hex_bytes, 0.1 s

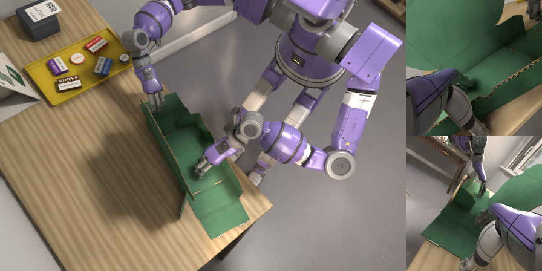R -28 1155 790, 5 99 -10, 47 -11 -87, 83, tips 15 -2 124, 21 96 125, 4 96 126, -12 97 122. L 181 1184 568, 2 100 1, 87 -2 49, 96, tips 16 8 124, 21 -106 124, 4 -110 125, -13 -107 122. Base. Camera 1201, 11 87 49, 99 -13 0

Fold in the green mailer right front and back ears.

6FF7DD80280080080021F8008008008008008008008008008008008008008008008008008001958008008008008008007FF80F800800800800800800800
